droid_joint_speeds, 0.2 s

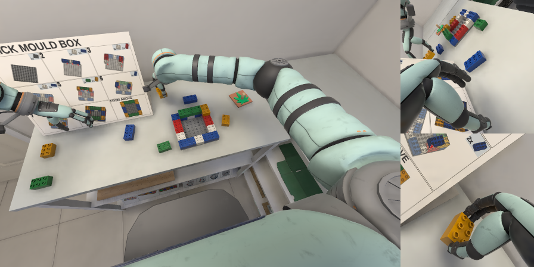R joints 82 30 -73 78 67 -73 80, 614 1 77, 1 0 -100, 97 25 1, 41, tips 13 13 104, 21 67 105, 5 67 105. L joints 60 74 -56 86 144 -79 -51, 503 301 86, 0 0 -100, -4 100 0, 62, tips 13 -2 104, 20 -77 105, 6 -77 105. Torso joints 224. Base. Head -15 53. Camera 141 -18 529, 46 -16 -87, -26 -96 4

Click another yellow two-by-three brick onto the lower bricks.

[-0.11, 0.38, -0.05, 1.17, -0.01, -0.83, 1.27, 0.67, 0.000, 0.000, 0.000, 0.000, 0.000, 0.000, 0.000, 0.000, 0.000, 0.00, -0.01, 0.00, -0.01, 0.00, -0.01, 0.00, 0.23, 0.000, 0.000, 0.000, 0.000, 0.000, 0.000, 0.000, 0.000, 0.000, 0.000, 0.000, 0.000, 0.00, 0.00, 0.00]
